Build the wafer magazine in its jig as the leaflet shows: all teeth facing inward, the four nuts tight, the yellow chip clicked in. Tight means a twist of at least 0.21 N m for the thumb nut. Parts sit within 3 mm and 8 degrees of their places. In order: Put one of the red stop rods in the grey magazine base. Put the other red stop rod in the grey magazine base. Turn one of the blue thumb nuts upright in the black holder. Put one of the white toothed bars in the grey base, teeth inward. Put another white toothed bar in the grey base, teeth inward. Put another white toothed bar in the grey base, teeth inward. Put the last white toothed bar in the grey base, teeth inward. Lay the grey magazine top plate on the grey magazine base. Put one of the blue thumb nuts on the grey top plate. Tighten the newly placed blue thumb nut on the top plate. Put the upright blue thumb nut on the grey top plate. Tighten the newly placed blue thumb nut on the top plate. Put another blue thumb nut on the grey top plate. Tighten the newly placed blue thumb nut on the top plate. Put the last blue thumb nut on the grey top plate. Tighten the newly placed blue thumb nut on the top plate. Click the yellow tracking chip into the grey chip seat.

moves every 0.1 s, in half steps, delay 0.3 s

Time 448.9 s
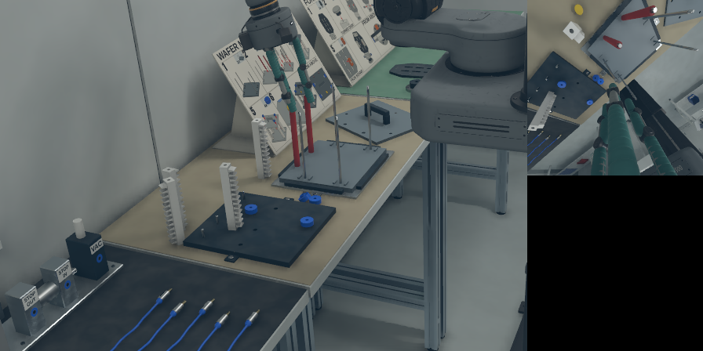C527 R501660648526596489545498589040e517544638

R500604493490488496500
R501606498492490497500
R499598502494490498500
R499588502494492498500
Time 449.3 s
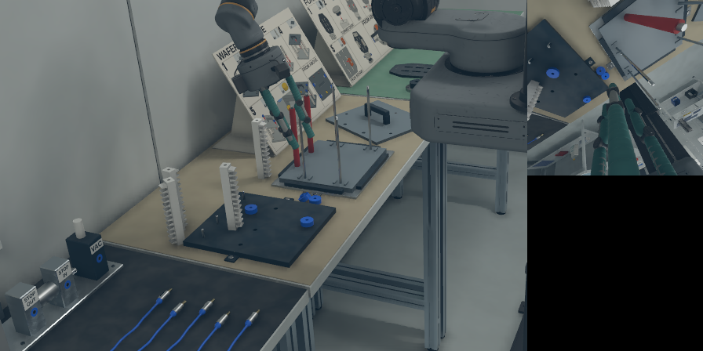C527 R500679639536592485531504595040e503558637

R500564500497494501500
R502540501499496502500
R500518500
hold
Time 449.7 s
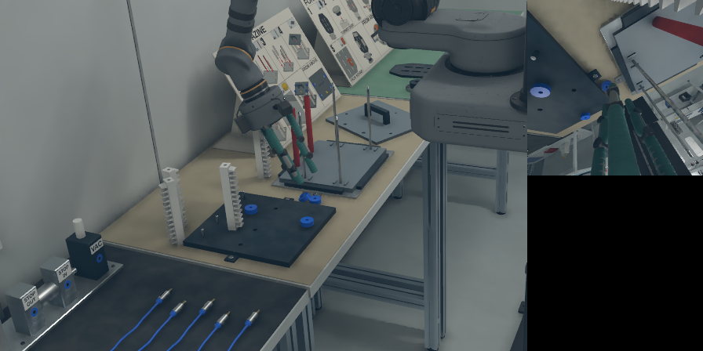C527 R501700639540590482525508596040e494578641

hold
R504510498
R509520496501500498500
R510522495
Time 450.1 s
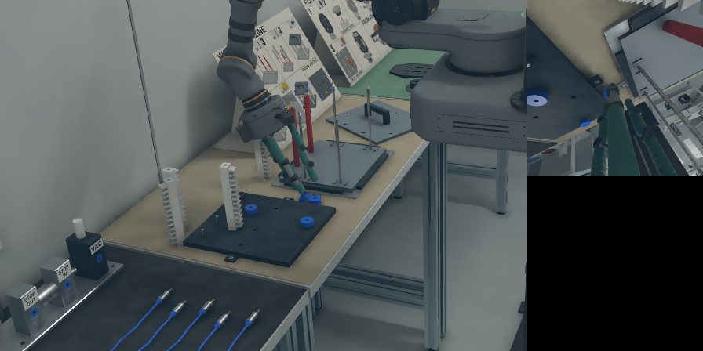C527 R501703639540590483524508597040e493583642

R508520495501500498496
R504514498
R499506497
R498502499
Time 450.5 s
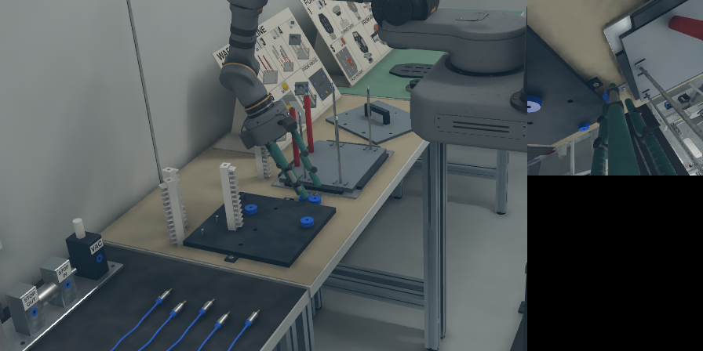C527 R502707638541590483524508597040e492585642

hold
hold
R500502500500500500492
hold
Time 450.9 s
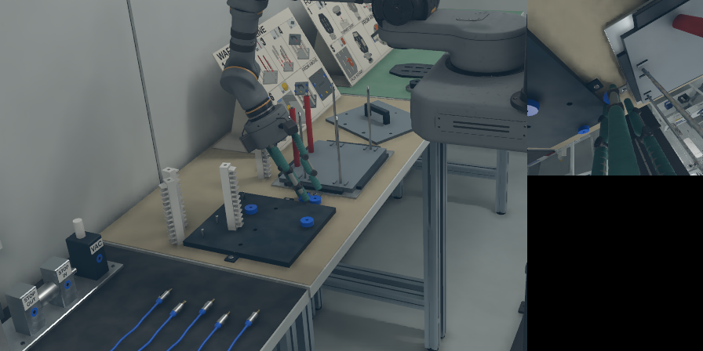C527 R503708638541590483524507597036e492587641

R501500498
hold
hold
hold
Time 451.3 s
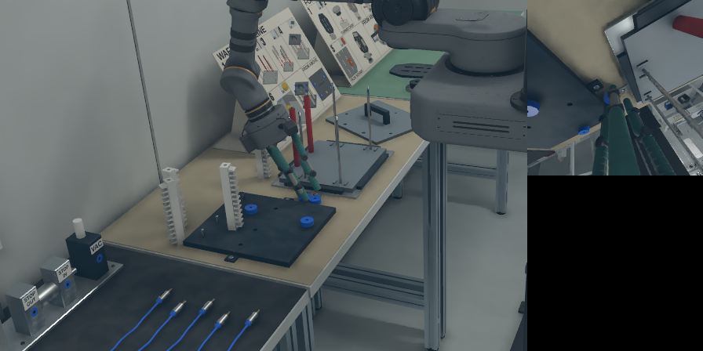C527 R502709638541590484524507597032e492587641

R500500500500500500496
hold
hold
hold
hold
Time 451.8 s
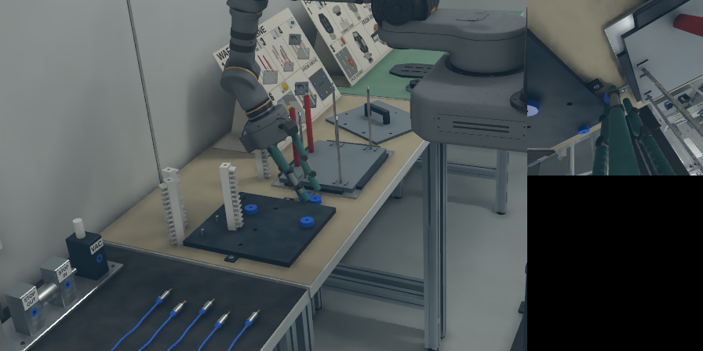C527 R503709638541590483524507597031e492587641

R500488500
R498474499501496503500
R496464491507486507500
R495462482514474511500
R491468473519466512500
R491476466521464511500
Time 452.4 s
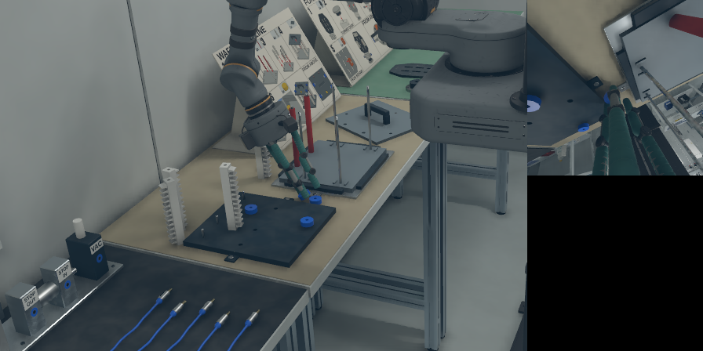C527 R502706638540590484523507597031e492584641

R489484462522464510500
R488488459523464508500
R488490459525462506500
R488492459526462504500
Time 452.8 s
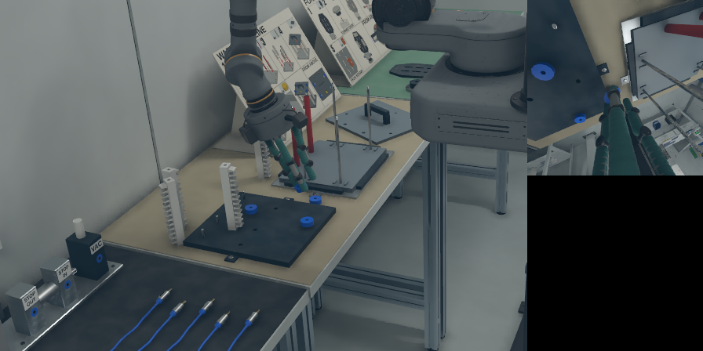C527 R501699633532594505500495600031e490572626

R488492459527464503500
R486494458528466501500
R487496456529466499500
R487496456530466498500
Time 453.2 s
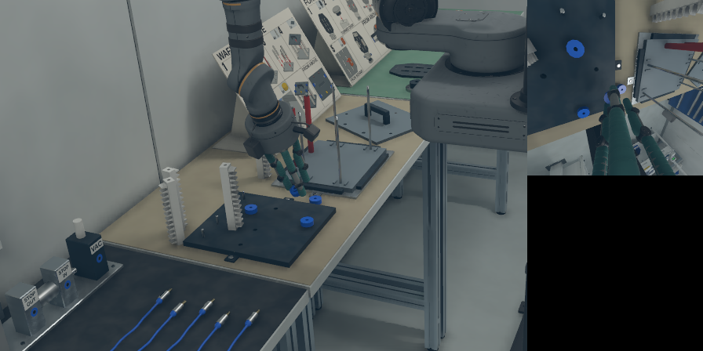C527 R498697624523593530472477593031e489570603

R487496456529466495500
R487496456531466492500
R489498458533468490500
R489500458533470490500
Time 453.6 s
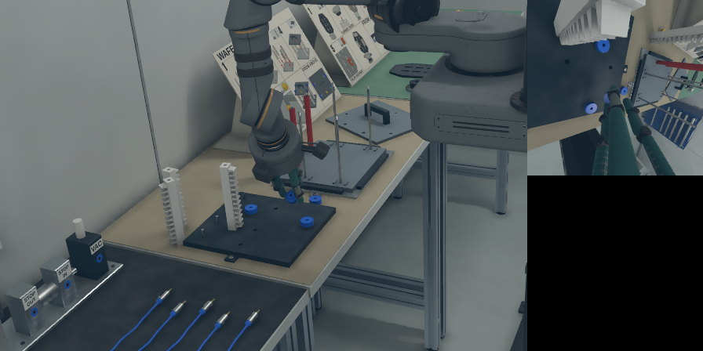C527 R496696615512584553450459576031e492575578

R489502458534472488500
R490504460535474487500
R489506462535474487500
R489510462536476485500
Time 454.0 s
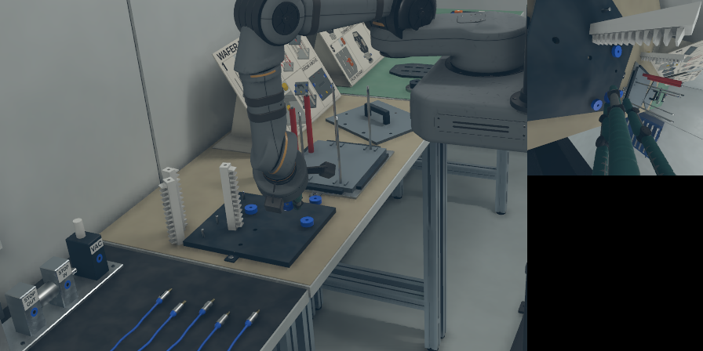C527 R493695606503568574431448550031e495586554

R491518466534480484500
R493524474530482486500
R495524485521488490500
R499522494510494495500
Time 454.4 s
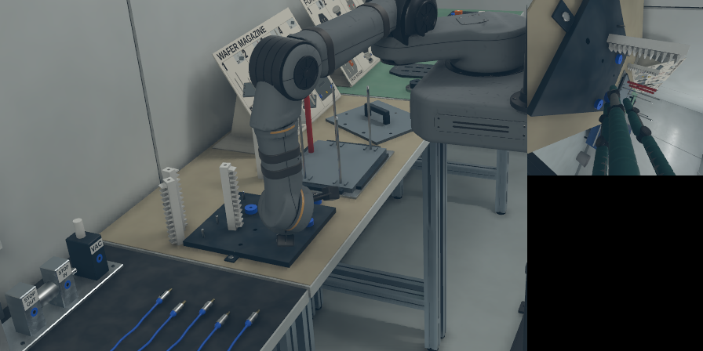C527 R491696597494546589418448522031e499604537

R500514500504496498500
hold
R498500499
hold
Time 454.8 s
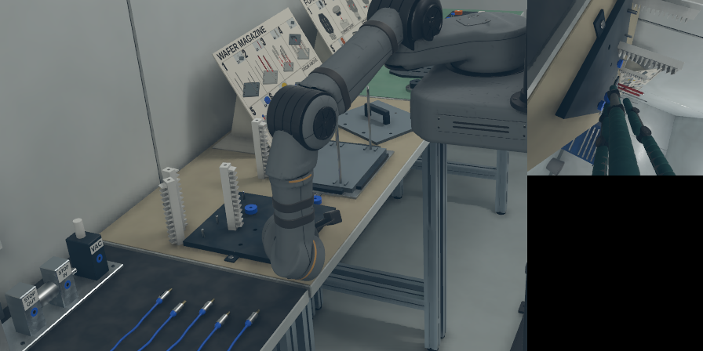C527 R490701593490531595412453506031e504620531

R500502500
R500506500502500501500
R500510500503500502500
R500514500504500500500
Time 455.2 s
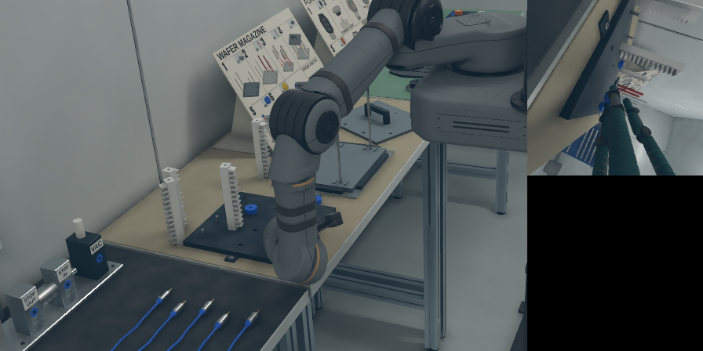C527 R489702593489531594412453505031e504621531

R500512500504500500515
R501506503
R499498502
R499496502496498500500
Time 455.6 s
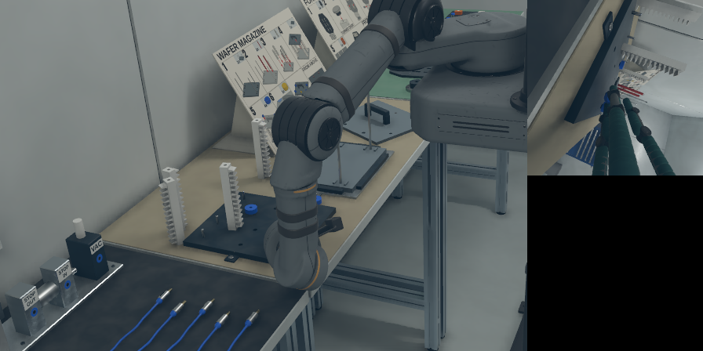C527 R489704593489529595412452504031e505625531

R499498502488498500500
R498498503478500498500
R498498506467502496500
R500496507459502493500
